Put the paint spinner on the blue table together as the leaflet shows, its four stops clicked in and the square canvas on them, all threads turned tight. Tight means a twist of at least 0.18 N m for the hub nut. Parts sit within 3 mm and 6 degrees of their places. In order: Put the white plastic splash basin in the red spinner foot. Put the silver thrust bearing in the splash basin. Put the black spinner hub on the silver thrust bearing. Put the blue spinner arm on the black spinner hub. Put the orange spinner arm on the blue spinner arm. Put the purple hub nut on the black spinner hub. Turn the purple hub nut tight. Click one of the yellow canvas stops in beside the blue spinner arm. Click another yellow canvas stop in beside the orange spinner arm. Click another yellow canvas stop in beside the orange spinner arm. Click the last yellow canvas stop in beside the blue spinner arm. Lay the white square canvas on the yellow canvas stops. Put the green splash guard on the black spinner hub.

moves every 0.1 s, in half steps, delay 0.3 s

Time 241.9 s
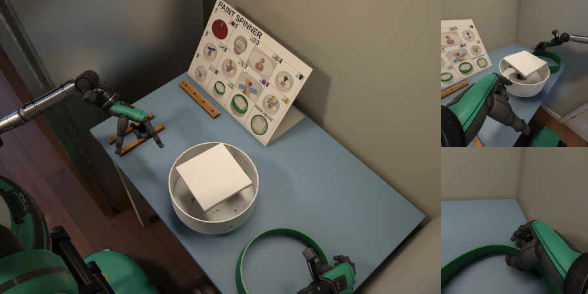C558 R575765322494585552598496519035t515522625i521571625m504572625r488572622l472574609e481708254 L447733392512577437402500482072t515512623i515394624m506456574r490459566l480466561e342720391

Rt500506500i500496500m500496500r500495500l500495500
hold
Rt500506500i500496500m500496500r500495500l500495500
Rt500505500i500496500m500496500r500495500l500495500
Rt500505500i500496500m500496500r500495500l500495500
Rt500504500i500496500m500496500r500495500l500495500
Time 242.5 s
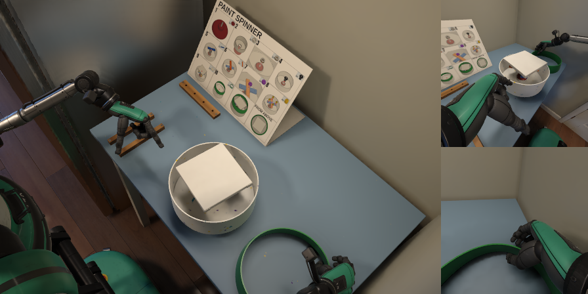C558 R575765322494585552598496519025t515528625i521567625m504568625r488567622l472569609e481708254 L447733392512577437402500482072t515512623i515394624m506456574r490459566l480466561e342720391

Rt500505500i500496500m500496500r500495500l500495500
Rt500505500i500496500m500496500r500495500l500495500
Rt500505500i500496500m500496500r500494500l500495500
Rt500505500i500496500m500496500r500494500l500495500
Rt500505500i500496500m500495500r500494500l501495500
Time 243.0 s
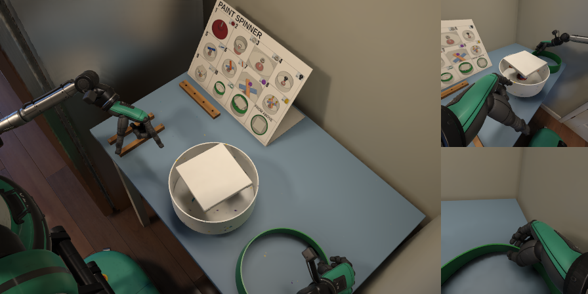C558 R575765322494585552598496519012t515535625i521561625m504562625r488559622l472561609e481708254 L447733392512577437402500482072t515512623i515394624m506456574r490459566l480466561e342720391

Rt500502500i500495500m500495500r500500499l501495500
Rt500500499i500495500m500495500
R500500500i500495500m500499500
Rt500509497i500498499m500498499r500499500l500498500
Rt502524491i499492496m500496497r500498499
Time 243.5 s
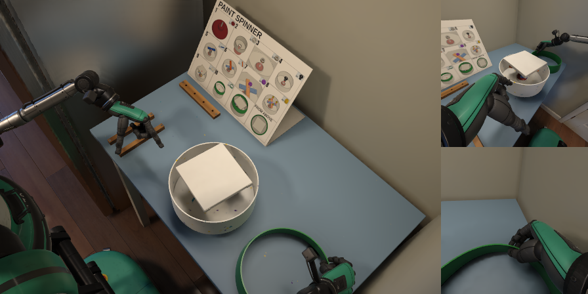C558 R575765322494585552598496519003t515538625i521555626m504556626r487557622l473553609e481708254 L447733392512577437402500482072t515512623i515394624m506456574r490459566l480466561e342720391

Rt504534484i499486493m500492496r501496499
Rt505536482i499483492m501490495r501495498
R500494500t505534483
R500486500m501489495
R500476500t504534482
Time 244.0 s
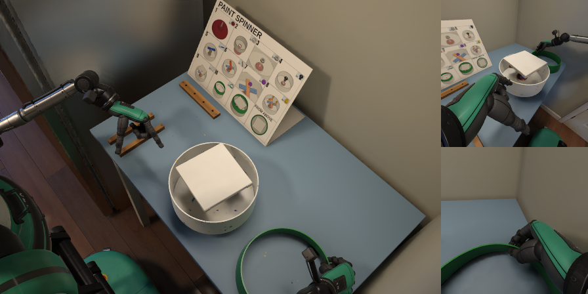C558 R575765322494585552598496519000t515541624i525553625m504556625r488556622l473552609e481708254 L447733392512577437402500482072t515512623i515394624m506456574r490459566l480466561e342720391

R500468500
R498462500
R500456500t505534482i492485492
R500460500
R498470500
